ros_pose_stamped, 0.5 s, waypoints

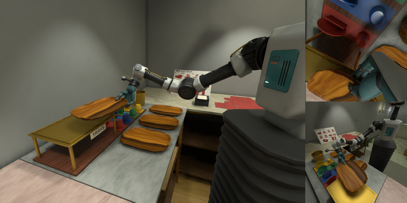R 632 -356 179, 49 86 -13, -5 -12 -99, 1, tips 16 27 123, 21 42 123, 4 42 122, -11 47 120, -27 49 110. Base. Camera 441 387 445, 0 -95 -32, -100 0 2
pose: {position: {x: 0.6317, y: -0.3560, z: 0.1791}, orientation: {x: -0.729, y: 0.187, z: -0.176, w: 0.635}}
gripper: {position: 0.0005}
thumb: {thumb_x: 0.0161, thumb_y: 0.0270, thumb_z: 0.1229}
index: {index_x: 0.0205, index_y: 0.0424, index_z: 0.1226}
middle: {middle_x: 0.0044, middle_y: 0.0425, middle_z: 0.1222}
ring: {ring_x: -0.0114, ring_y: 0.0473, ring_z: 0.1197}
little: {little_x: -0.0273, little_y: 0.0485, little_z: 0.1095}
base: {forward: 0.0000, left: 0.0000, turn_left: 0.000}

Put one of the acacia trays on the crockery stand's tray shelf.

pose: {position: {x: 0.6304, y: -0.3540, z: 0.1802}, orientation: {x: -0.728, y: 0.185, z: -0.176, w: 0.637}}
gripper: {position: 0.0000}
thumb: {thumb_x: 0.0178, thumb_y: 0.0481, thumb_z: 0.1164}
index: {index_x: 0.0177, index_y: 0.0239, index_z: 0.1109}
middle: {middle_x: 0.0064, middle_y: 0.0297, middle_z: 0.1125}
ring: {ring_x: -0.0114, ring_y: 0.0478, ring_z: 0.1198}
little: {little_x: -0.0272, little_y: 0.0485, little_z: 0.1095}
base: {forward: 0.0155, left: -0.0906, turn_left: 0.108}
